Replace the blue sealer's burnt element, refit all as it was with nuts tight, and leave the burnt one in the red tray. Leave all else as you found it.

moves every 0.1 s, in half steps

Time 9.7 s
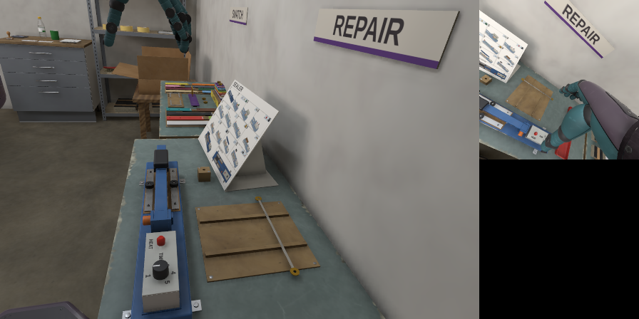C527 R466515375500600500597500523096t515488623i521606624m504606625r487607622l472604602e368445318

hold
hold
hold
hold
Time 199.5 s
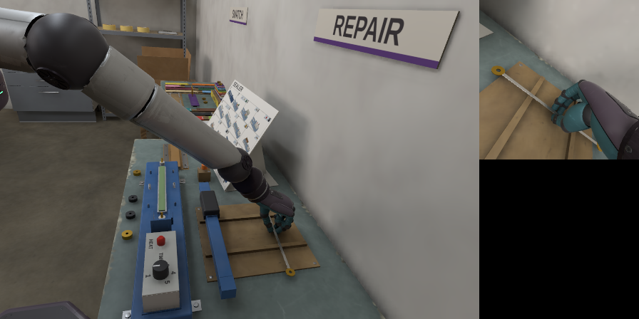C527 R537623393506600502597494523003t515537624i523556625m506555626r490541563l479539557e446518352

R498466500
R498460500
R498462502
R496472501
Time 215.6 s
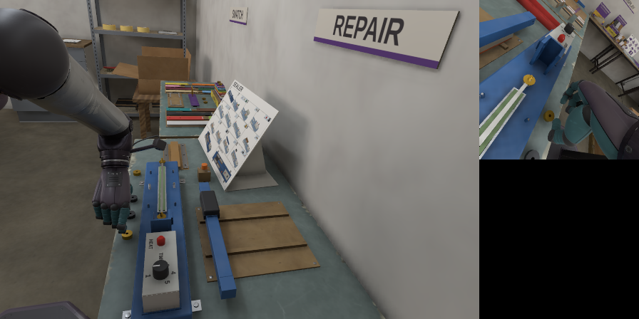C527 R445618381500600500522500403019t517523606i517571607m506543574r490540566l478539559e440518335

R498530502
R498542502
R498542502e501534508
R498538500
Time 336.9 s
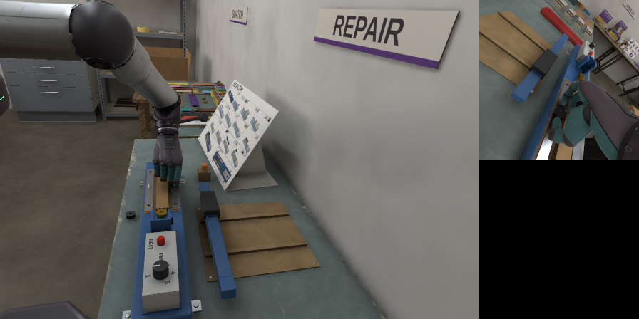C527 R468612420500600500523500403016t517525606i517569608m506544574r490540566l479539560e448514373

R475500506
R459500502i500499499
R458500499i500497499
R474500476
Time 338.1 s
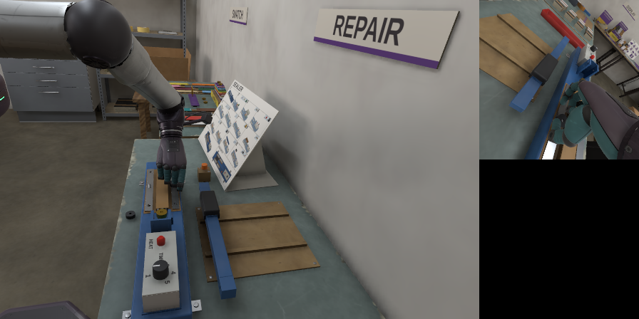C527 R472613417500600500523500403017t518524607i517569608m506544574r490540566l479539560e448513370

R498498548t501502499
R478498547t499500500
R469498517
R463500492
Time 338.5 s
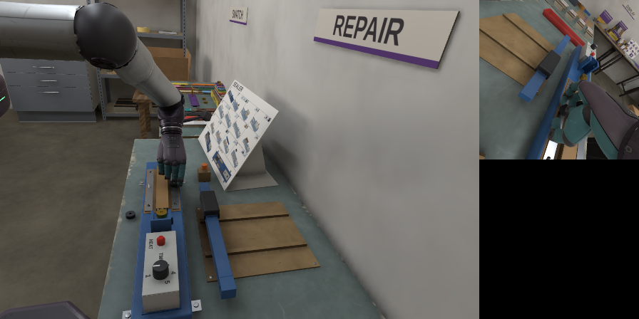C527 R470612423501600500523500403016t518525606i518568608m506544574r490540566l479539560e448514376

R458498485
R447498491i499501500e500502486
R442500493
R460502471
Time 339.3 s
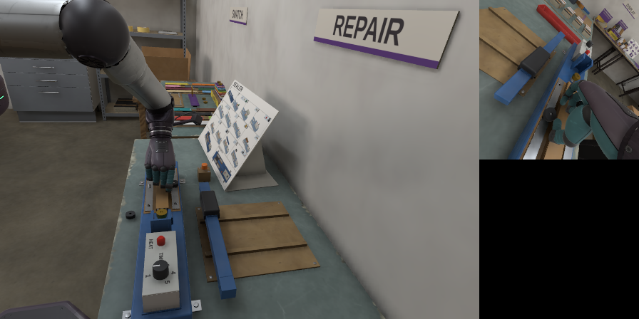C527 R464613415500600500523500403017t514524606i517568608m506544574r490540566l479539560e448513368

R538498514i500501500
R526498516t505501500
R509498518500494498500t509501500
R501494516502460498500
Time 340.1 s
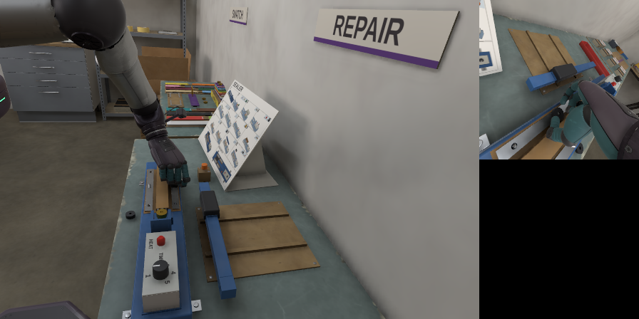C527 R468612419500600500571500430016t521526606i517569608m506544574r490540566l479539560e448506367

R498494498500370500500t496499500e483438432
R498498498500370500500
R498500500500368500500
R498498500500368500500e470450422
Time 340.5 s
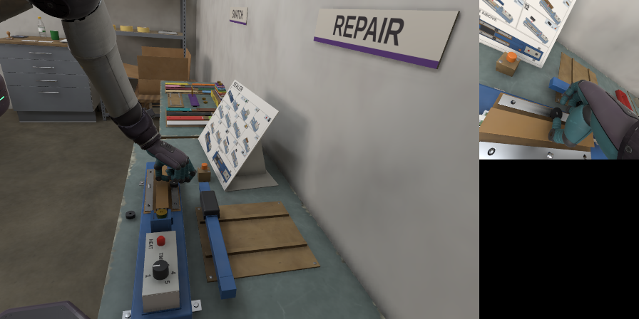C527 R468611419500600499600500508017t517525606i517569608m506544574r490540566l479539560e444495356

R500498500502368500500
R500498500502368500500
R500498498502368500500
R500500500500368500500
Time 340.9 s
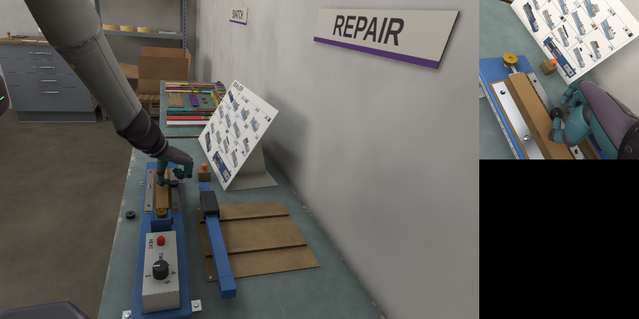C527 R468611419500600500567500575017t517525606i517569608m506544574r490540566l479539560e440489346

R500504498500368500500
R500506500500368500500e508534489
R500506498502376502500
R500504498502412502500
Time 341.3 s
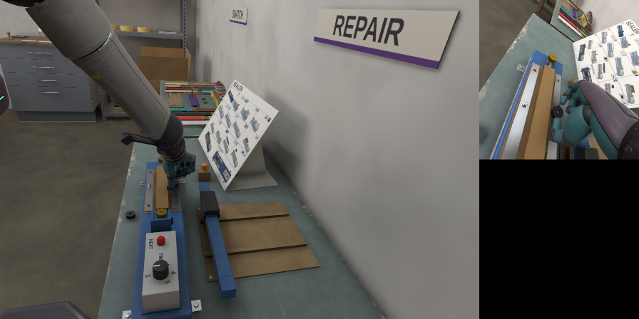C527 R468612419501600499506501600017t517525606i517569608m506544574r490540566l479539560e440492343

R500500498502452502500
hold
hold
hold
hold
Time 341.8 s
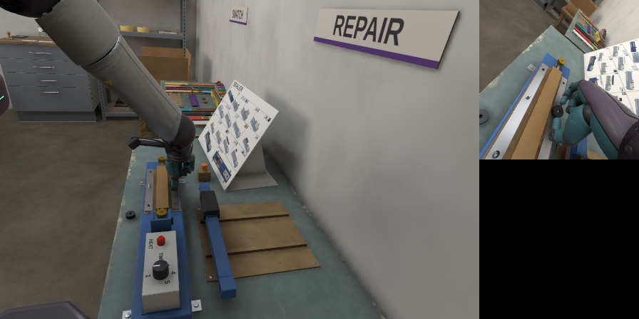C527 R468612419500600500485500599017t517525606i517569608m506544574r490540566l479539560e441495344

hold
hold
R500500502
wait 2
R498498502
hold
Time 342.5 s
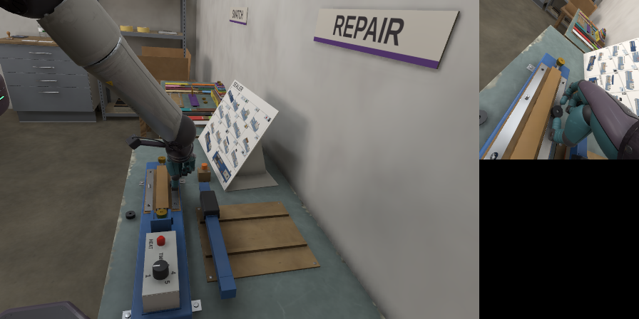C527 R468612419500600500485500599017t517525606i517569608m506544574r490540566l479539560e441495344

hold
Rt500505500i500495500
hold
Ri501495500
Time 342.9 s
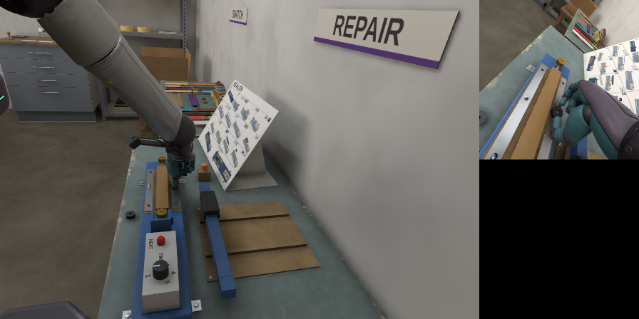C527 R468612419500600500485500599012t517528606i517565608m506544574r490540566l479539560e441495345

Rt500498500i501495500
Ri501495500
Ri500495500
Rt500501500i500499499
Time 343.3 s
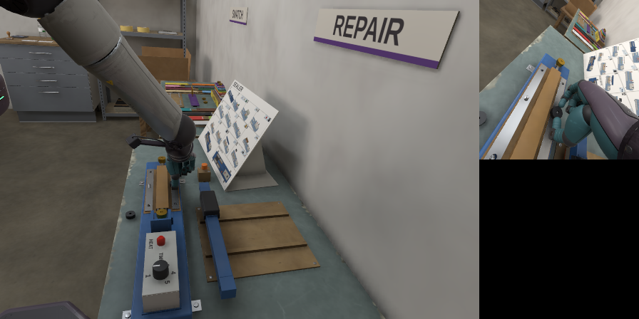C527 R468612420500600500485500599012t517526606i518562608m506544574r490540566l479539560e441495345

Rt500504499i500497498m500500499r500500498l500500498
Rm500500497r500500497l500500497
Rt501505498i501496498
R498500500500524500500i501494498m500500497r500500497l501500497
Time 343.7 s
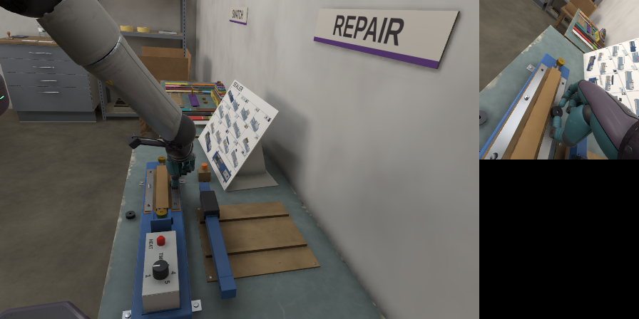C527 R468612419500600500486500599010t517528607i518563608m506544571r490540563l478539557e441495344

R498500500500564500500m500500497r500500497
R496500499500602500500t500505498i501493497m500500497l501501498
R494500497500622500500i501492496m500500497r500501498l500501498
R492500499500630500500t502506497m500500497r500501498
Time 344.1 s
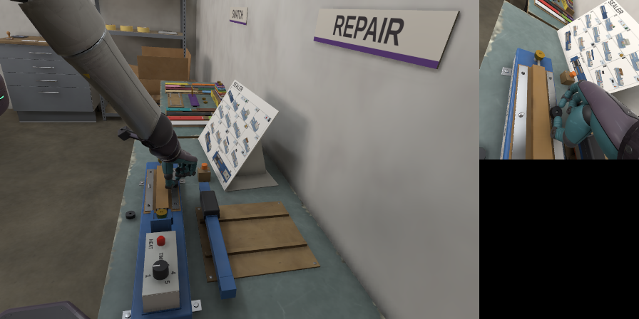C527 R468612419500600500539500592009t515529607i518562608m506544567r490541560l479540554e439491343

R492500497500632500500t503507496m500500497r500501498l500501498e506498523
R492502499500632500500t504508496i502491496m500500497r499501498l500501498e517516535
R489502502500632500500e525532547
R487500506500632500500t506507496i501493497m500501498r500501498l500501498e530542564
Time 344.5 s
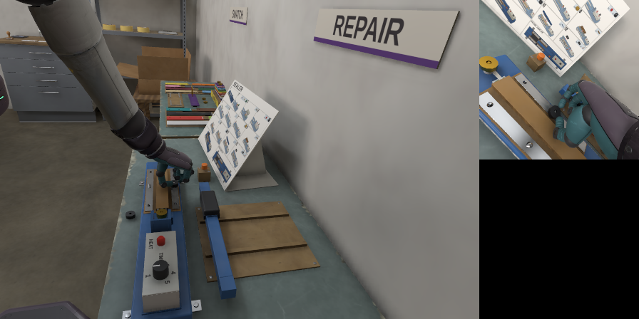C527 R469612418500600501587500548008t512530607i519560607m506544564r490542558l479541552e441492347

R487500508498632500500e533550574
R486500510498632500500e532558580
R488500514500632500500t508508497i502492497r499501499
R489498517500632500500
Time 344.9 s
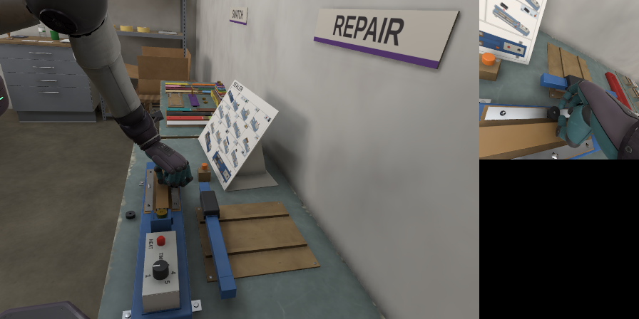C527 R468613416500600501594500466002t509534605i519557607m506545563r490543556l478542551e446500357

R489498518500632500500t509507497i501492497
R491498521500632502500i501492497e514566567
R494496523500632500500t510505498i501492497e511570558
R496496524500632500500t510504499e507570548
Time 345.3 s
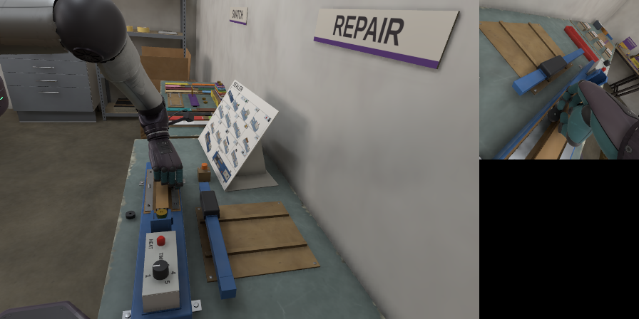C527 R466613416500600500545500410000t508541603i520555607m506545563r489543556l478542551e448510367

R498496524500632500500e502566537
R495502519500632502500i501491494
R493502517502632502500i501489494e499550520
R492502515500606502500e499526520
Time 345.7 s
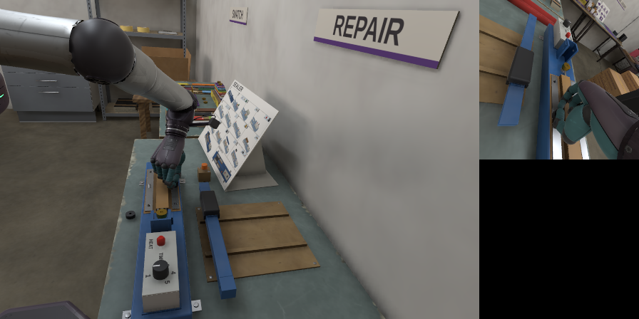C527 R467612417500600500471500404000t518542603i518558609m506545563r489543556l478542551e448520371

Re499510516
R494498515502526500500
hold
R494500515502502500500
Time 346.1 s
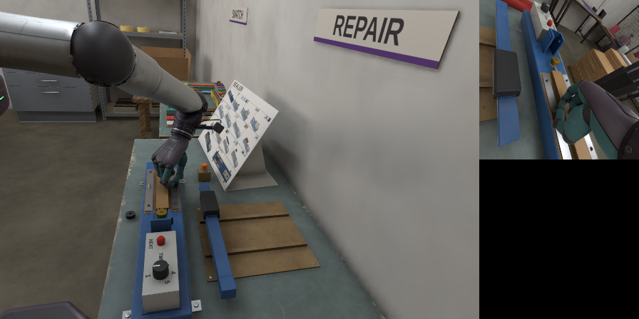C527 R467612417500600500454500411000t518542603i518558609m506545563r489543556l478542551e448521372

hold
hold
R498500502500500500500
hold
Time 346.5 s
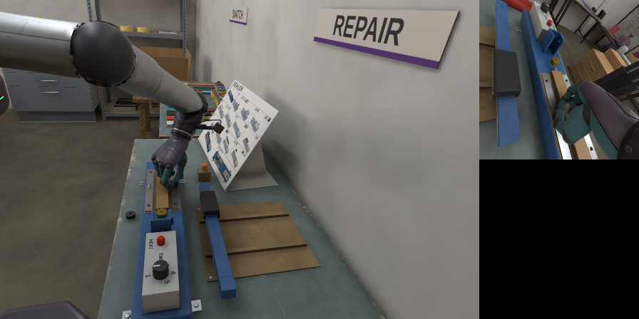C527 R467613417500600499454499411000t518542603i518557609m506545563r489543556l478542551e448521372

hold
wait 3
Rt500497501i501494496m500500501r500500501l500500501
R499496506t500490503i500502498m500499505r500500503
Rt499486503i499511499m500499509r501498508l501497505
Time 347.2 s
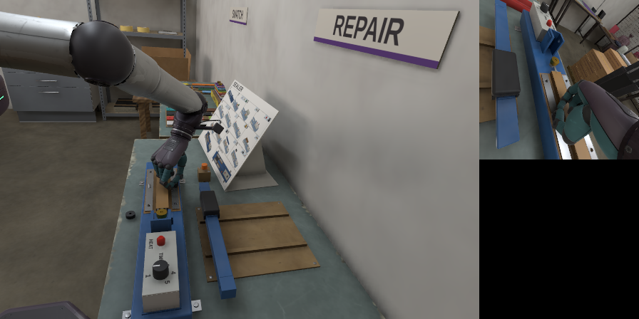C527 R467613417500600499454499411000t518540603i518557608m506545564r490543557l478542552e448521372

Rt499485503i499512499m500499506r500499505l501498505
Rt499487503i499510500l500499503
R498500500t499489502m500500504r500500502l500500502
Ri500501500l500500502
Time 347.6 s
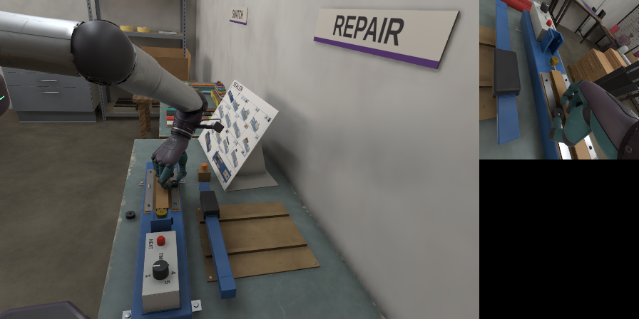C527 R467612418500600500454500411017t517525606i517569607m506543571r490541563l478540556e448521372

Rr500500502
Rt500502500r500500502l500500502
R498498498500498500500t501504500r500499501
R498496502500470500500r500499501
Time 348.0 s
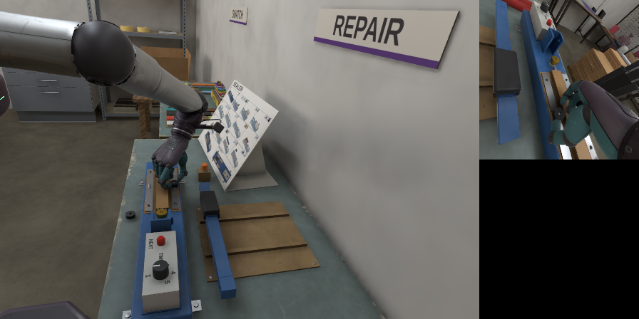C527 R467612418500600499454500411019t517522607i517569607m506544574r490541565l478540559e448521372

R498494510502428500500
R498492512502390500500
R499490508502370500500l501499501
R498492500500366500500e498444486
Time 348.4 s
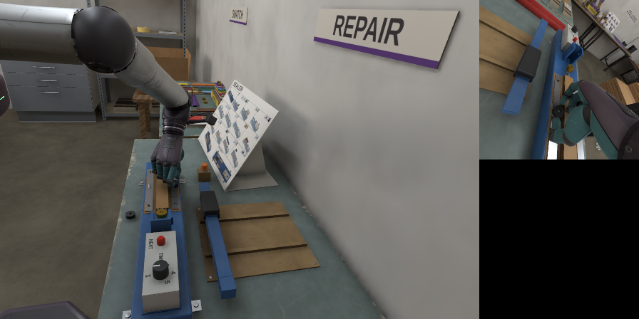C527 R467612420500600500503500400017t517524607i517569607m506544574r490540566l478539559e448514374

R499494496500366500500e496444473
R499496496500366500500
R501496496500366500500
R500498498500366500500e486438439
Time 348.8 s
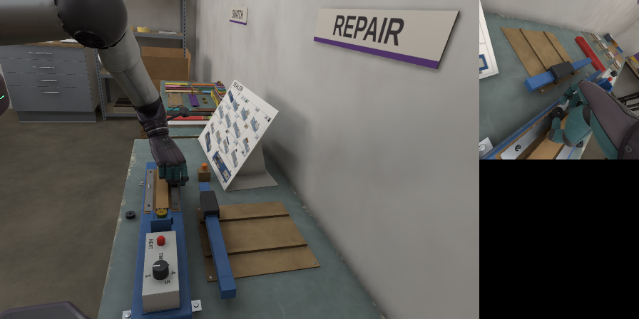C527 R467611419500600500565500424017t518524607i517569607m506544574r490540566l479539560e447504368

R500498498500366500500
R500498498502366500500
R500498498502366500500e473446419
R500498498502366500500
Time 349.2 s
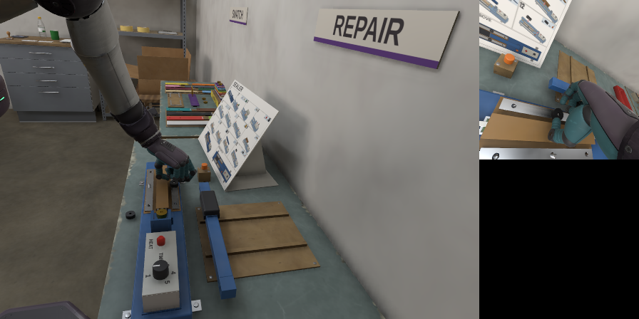C527 R468611420499600500600501502017t518524607i517569607m506544574r490540566l479539560e444494357

R500498498502366498500
R500498500502366498500
R500498498502366500500
R502498498502366500500
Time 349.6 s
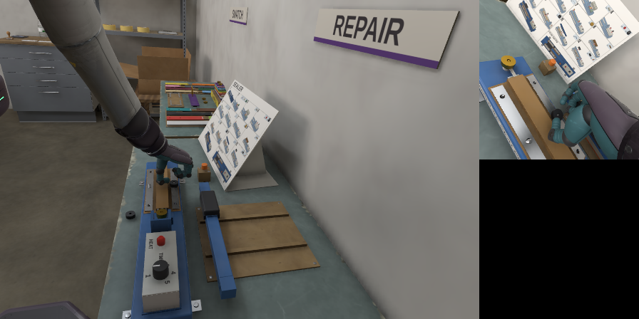C527 R467611420500600500576500565017t518524607i517569607m506544574r490540566l479539560e440488347

R502498498502366500500
R502500498502368500500e509536491
R502500500502368500500
R504498503502366502500
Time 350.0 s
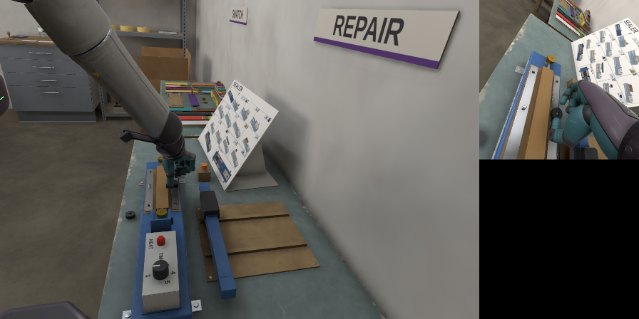C527 R467611420500600500499500600017t518524607i517569607m506544574r490540566l479539560e440492344

R501498504502366502500
R500498502500366502500
R500498502500366500500
R500498502500366500500
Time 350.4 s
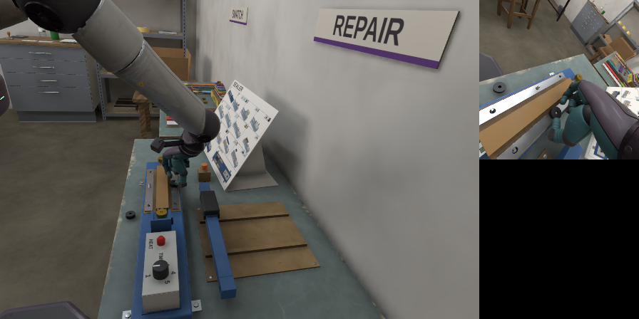C527 R467611420500600500429500570017t518524607i517569607m506544574r490540566l479539560e445501355

R499502504500366500500
R497504504500368502500
R497506504500368500500
R498504502500398500500
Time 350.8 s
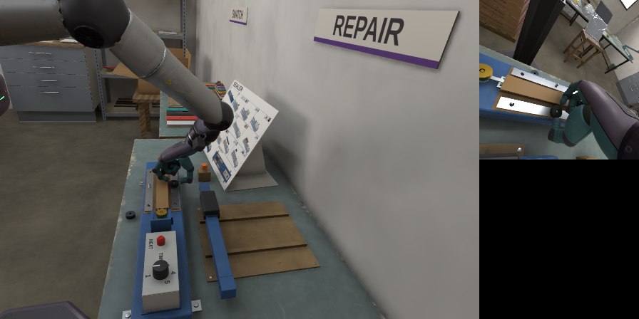C527 R467612420500600501400500500017t518524607i517569607m506544574r490540566l479539560e448506372

R497502504498440500500
R500502502498476500500
R500500500
hold
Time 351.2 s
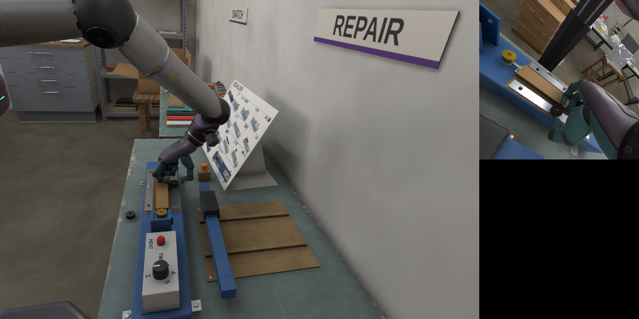C527 R467612420500600500404500473017t518524607i517569607m506544574r490540566l479539560e448507379

hold
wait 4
Rt500505499i500495500
hold
Rt500504500i500495500
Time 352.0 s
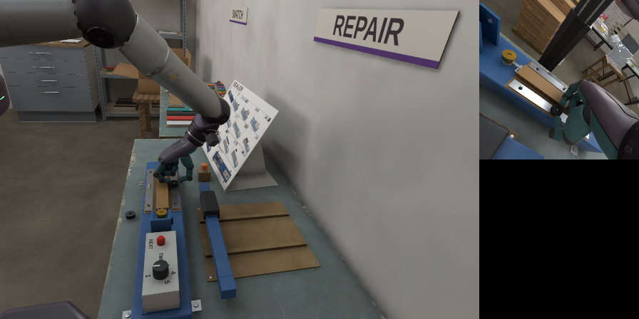C527 R467612420500600500404500474011t518528606i517566608m506544574r490540566l479539560e448507379

Rt500502500i500501500
R498498498i500501500
Rt500502500
Rt500503500
Rt500503500
Rt500503500
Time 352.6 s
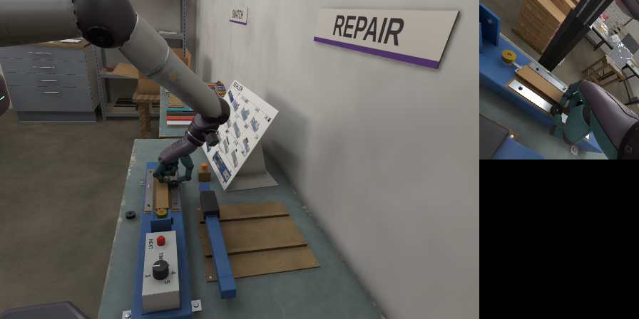C527 R467612420500600500404500474008t517532607i517567608m506544574r490540566l479539560e448507379

Rt500500499i500498499
Rt501502498i501495498m500500498r500500498l500501498
Rt501503498i501494498m500500497r500500497l501500497
R498500498500514500500t500502499i500497499m500500497l501500497
R500500498500554500500t500503499i500497499m500500497r500500497l501500497
R501500496500598500500t500504498i500496499m500500497r500500497
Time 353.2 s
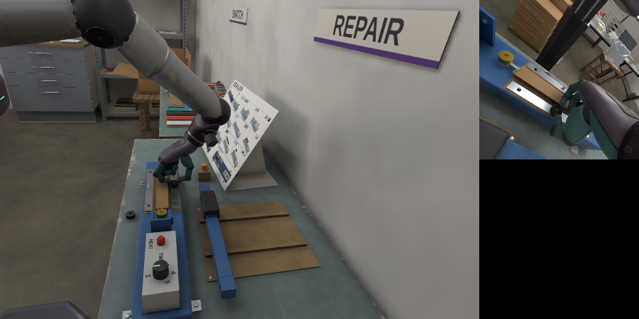C527 R467612420500600500402500482009t517531606i518565607m506544571r490540563l479539556e448507377

R501500496500628500500m500500497l500500498
R501498494502638500500t501505498m500500497r500500497l500500498
R499498496502642500500t502507497i501496498m500500497l500500498
R501498496502642500500i501495498m500500497r500501497l500501498
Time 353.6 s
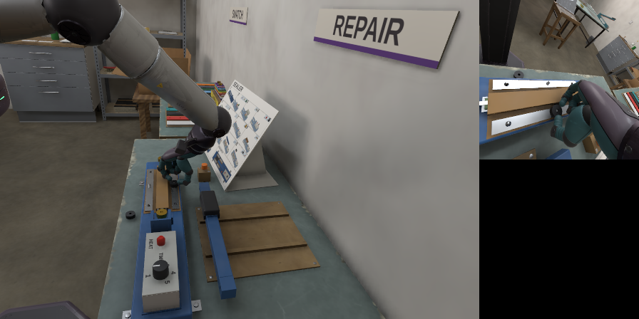C527 R468612420500600500416500554009t515530606i518564607m506544567r490540559l479539554e447503360

R497500495500644500500t503509497i501494498m500500497l500501498
R495500495500642500500t505510496m500500497
R491500492500642500500t506509496m500501498r500501499l500501499
R489500494502642500500l500501499
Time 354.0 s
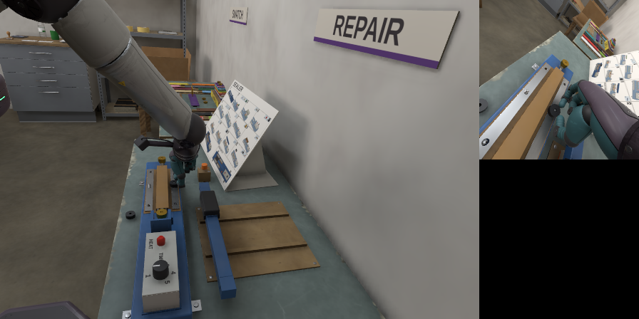C527 R470612420500600499481501598005t512532606i518560606m506544563r490541557l478540552e442495346

R485498495502642500500t506509497i501495498m500501499r500501499
R482498497502642500500i501495498r499501499l500501499
R480498499500642500500i501495498e504488523
R478498500500642500500t508507497i501496499r499501499e516506541
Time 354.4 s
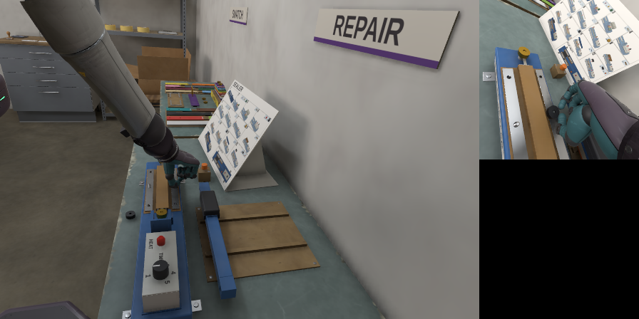C527 R470612419500600501559499580000t510538605i519556605m506545563r490542556l478542551e440490344

R477498502500642502500t508506497i500496499e524522554
R477498506500640502500t508506498i500497500e530536568
R478498509498640502500t508505498i500496500r500501500e533548582
R482498509496640499500t506504499e532556588
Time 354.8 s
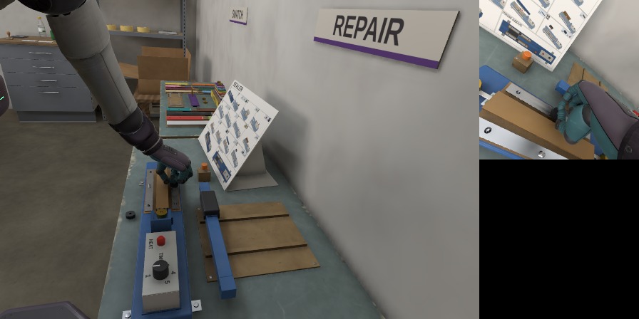C527 R468612419499600502599501512000t515542604i519553605m506545562r489543556l478542551e443495353

R492500499496642499500t504505498i501495499e528562590
R492500499496642499500e522564578
R492500497496612501500t503506497i501495498e515556557
R492502499498568502500t503507497e508540538
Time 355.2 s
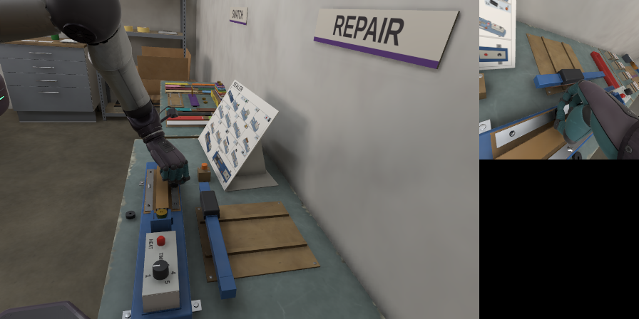C527 R467612419500600501579500438000t516542604i520552606m506545562r490543556l478542551e447505365

hold
hold
Rt503503499i500498500m500501498r500501498l500501499
R498498498500500500500t502500500i499501501m500501500r500500499l501500500
Rm500499503r500499502l501499502
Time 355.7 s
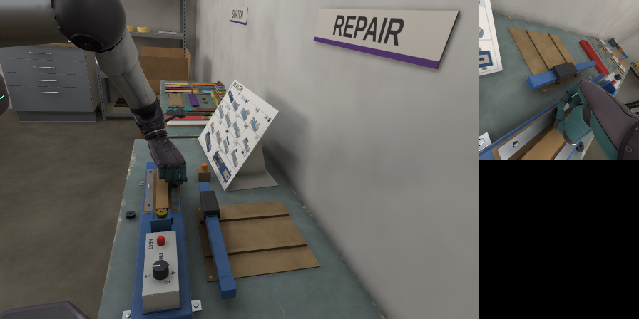C527 R467612419500600500570500429000t516542605i519552606m506546561r490544555l478543550e448506367

Rt502500500m500499505r500498504l501498503
Ri500501501m500499504l501499503
Rm500500503r500499502l500499502
hold
Rt501497501i500503501m500500502r500500502l500500502
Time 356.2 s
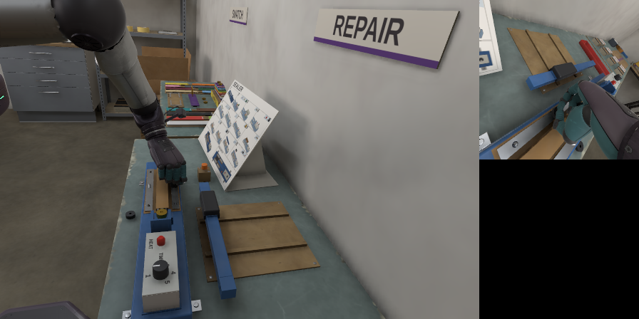C527 R467612419500600500570500429000t517541605i519554607m506544567r490541559l478540554e448506367

Rt500491502i498510501m500498504r500499504l500500502
Rt500486502i498514501m500499504r500499505l501498503
Rt500488500i498514501m500500502r500499505l501498503
Rt500488500i499510500m500500502r500500502l501499503
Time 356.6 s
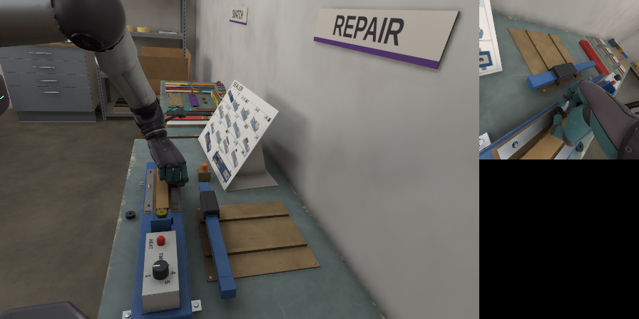C527 R467612419500600500571500429010t517530606i517566608m506543571r490540564l479539557e448506367

Rt500491500i500504500m500500503r500500502
Rt500497500i499500500
Rt500501500i500498500l500500501
hold
R498496500500504500500
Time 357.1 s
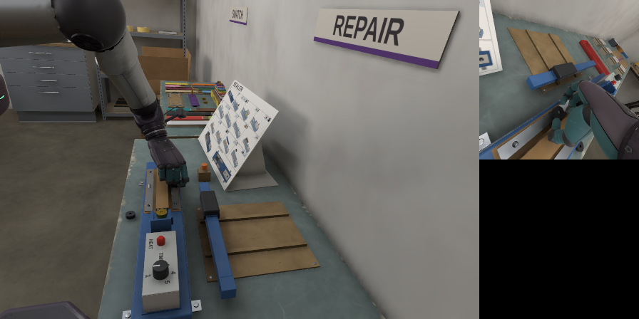C527 R467612419500600500571500429017t517524606i517569608m506543574r490540566l479539559e448506367

R496496497500534500500
R494494497500572500500
R494494497500604500500
R496494499498618500500e504556527
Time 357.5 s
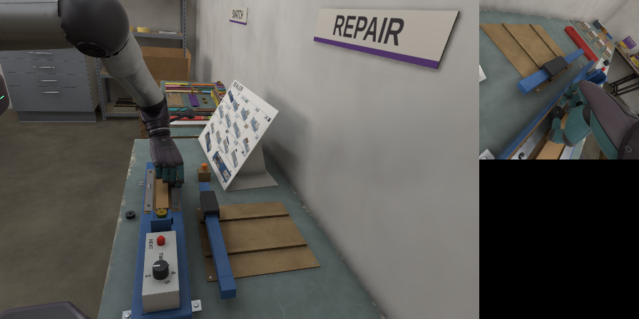C527 R467611419500600501545501411017t517524606i517569608m506543574r490540566l478539559e448510370

R496498499498620502500
R496504501500620502500
R498508500500620500500
R500508500500616500500
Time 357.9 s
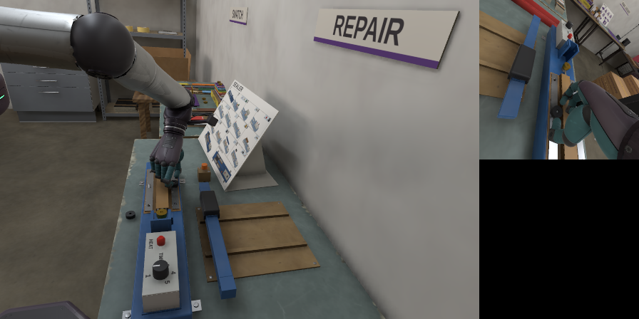C527 R466612419500600500485500401017t517524606i517569608m506543574r490540566l478539559e448519372

R500506500500584500500
R498502498500546500500
R498500500500516500500
R498498498
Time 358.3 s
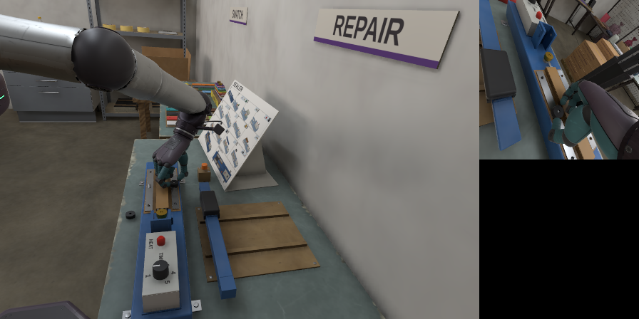C527 R466613419500600500442500418017t517524606i517569608m506543574r490540566l478539559e448523372

hold
hold
Rt500504500i500495500
hold
Rt500504500
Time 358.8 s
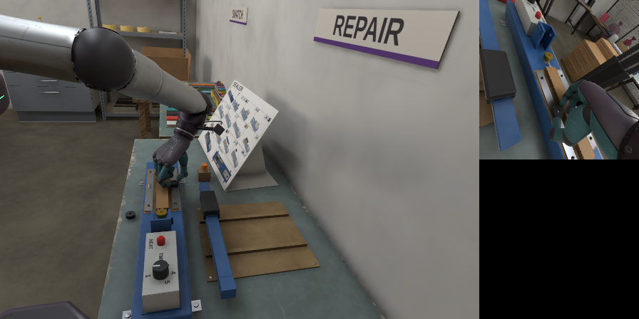C527 R466613419500600500442500418012t517527606i517565608m506543574r490540566l478539559e448523372

Rt500503500i500495500
Ri500499500
Rt500499499i500498499
Rt500501499i501496498m500500498r500500498l500501499
Rm500500497r500500497l501501498
R498500500500516500500t501503499i501495498l501501497
